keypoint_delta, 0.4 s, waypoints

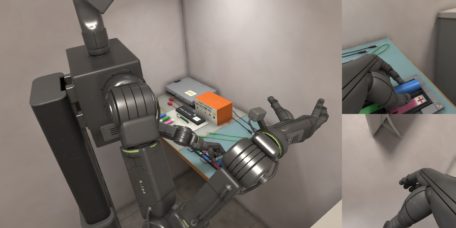R 234 304 487, 26 -13 96, 96 9 -25, 81, tips 13 -10 103, 18 89 104, 3 90 105, -11 90 102, -24 88 86. L 120 780 837, 36 84 -40, -85 13 -50, 11, tips 13 -23 105, 13 -57 105, 5 -37 58, -8 -34 52, -18 -33 46. Base. Camera 805, -7 52 85, 99 12 0

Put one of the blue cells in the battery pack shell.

R500500500500500500500500500 L497482497515498510495502503t500491500i501508500m500500504r500500504l500500504 B500500500
